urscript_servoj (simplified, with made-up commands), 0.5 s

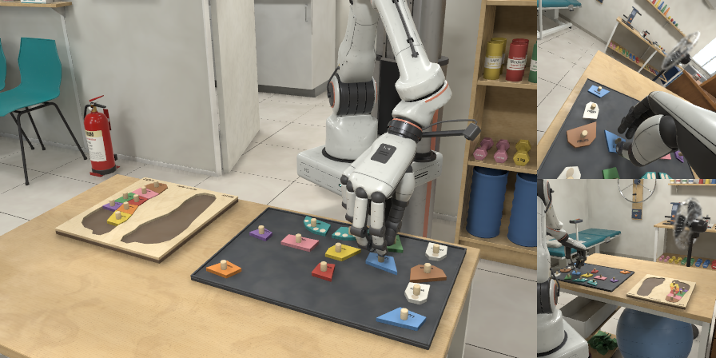R joints -60 18 104 -58 51 70, 452 482 60, 0 0 -100, 99 10 0, 15, tips 21 48 177, 34 85 179, 9 85 178, -14 57 94, -30 56 84. Torso joints 348. Camera 1140 1083 588, -53 -74 -40, -80 60 -4
servoj([-1.0406, 0.3096, 1.8128, -1.0122, 0.8853, 1.2184])
rq_move(227)
set_thumb([0.021, 0.048, 0.177])
set_index([0.034, 0.085, 0.179])
set_middle([0.009, 0.085, 0.178])
set_ring([-0.014, 0.057, 0.094])
set_little([-0.030, 0.056, 0.084])
set_torso([0.348])

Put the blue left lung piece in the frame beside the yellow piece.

servoj([-1.0423, 0.3401, 1.8281, -1.0375, 0.8488, 1.2789])
rq_move(255)
set_thumb([0.021, 0.058, 0.176])
set_index([0.034, 0.073, 0.178])
set_middle([0.009, 0.075, 0.177])
set_little([-0.030, 0.056, 0.085])
